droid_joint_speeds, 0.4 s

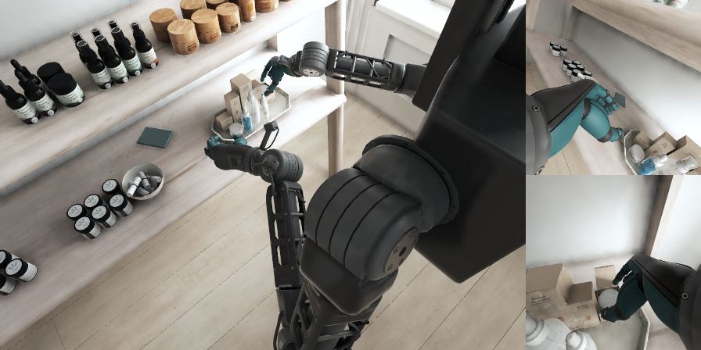R joints 27 22 -41 95 5 -60 87, 630 -87 538, 29 49 -82, 87 -50 1, 35, tips 15 12 125, 15 80 125, 6 44 65, -10 42 58. L joints -15 22 -25 133 -36 -63 122, 477 173 611, 76 -42 -50, -48 -88 0, 36, tips 15 -21 125, 24 -72 125, 6 -72 125, -10 -40 66. Torso joints 37. Base. Camera -22 420 1258, 45 -32 -83, -65 -76 -6

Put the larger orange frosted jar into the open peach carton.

[0.02, 0.03, -0.02, 0.02, 0.02, -0.01, 0.02, 0.63, 0.000, 0.000, 0.000, 0.000, 0.003, 0.000, 0.000, -0.001, 0.002, 0.000, 0.000, 0.000, 0.00, 0.00, 0.00, 0.00, 0.00, 0.00, 0.00, 0.63, 0.000, 0.000, 0.000, 0.000, 0.000, 0.000, 0.000, 0.000, 0.000, 0.000, 0.000, 0.000, 0.000, 0.000, 0.000, 0.000]
